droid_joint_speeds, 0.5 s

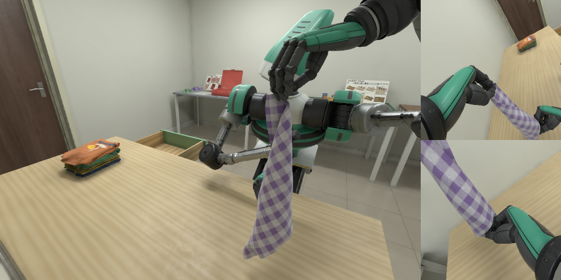R joints 57 10 -69 116 -18 -96 137, 521 104 934, 66 60 -46, 67 -74 0, 0, tips 15 40 126, 21 52 126, 4 50 126, -13 47 122, -27 49 110. L joints 118 41 -61 80 114 -77 -16, 549 86 1225, 13 -30 -95, -39 86 -32, 0, tips 16 -49 120, 21 -56 125, 4 -55 125, -13 -51 121, -27 -53 109. Torso joints 174. Base. Camera 940 172 1286, -78 -50 -38, -54 84 -1

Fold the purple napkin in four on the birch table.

[0.00, 0.00, 0.00, 0.00, 0.00, 0.00, 0.00, 1.00, 0.003, 0.022, -0.011, -0.001, -0.010, -0.002, 0.001, -0.001, -0.001, 0.000, 0.000, 0.000, 0.000, 0.000, 0.000, 0.00, 0.00, 0.00, 0.00, 0.00, 0.00, 0.00, 1.00, 0.000, 0.000, 0.000, 0.000, 0.000, 0.000, 0.000, 0.000, 0.000, 0.000, 0.000, 0.000, 0.000, 0.000, 0.000, 0.000, 0.000, 0.000, 0.000]
